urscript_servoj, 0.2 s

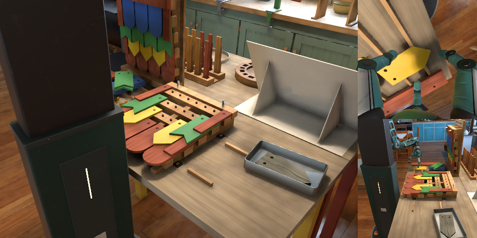R joints 31 6 89 -32 -112 -79, 314 -177 63, 0 16 -99, 79 61 10, 100, tips 0 -57 153, 50 29 153, -51 30 152. Torso joints 830. Base. Camera -787 204 633, 66 -53 -53, -62 -79 1
servoj([0.5332, 0.1072, 1.5543, -0.5533, -1.9537, -1.3755])
rq_move(82)
set_thumb([0.000, -0.057, 0.153])
set_index([0.050, 0.029, 0.153])
set_middle([-0.051, 0.030, 0.152])
set_torso([0.830])
set_base([0.000, 0.000, 0.0000])

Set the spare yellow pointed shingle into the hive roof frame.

servoj([0.5316, 0.1256, 1.4995, -0.5543, -1.9467, -1.3673])
rq_move(83)
set_index([0.051, 0.029, 0.153])
set_middle([-0.052, 0.030, 0.152])
set_base([0.000, 0.000, -0.0004])
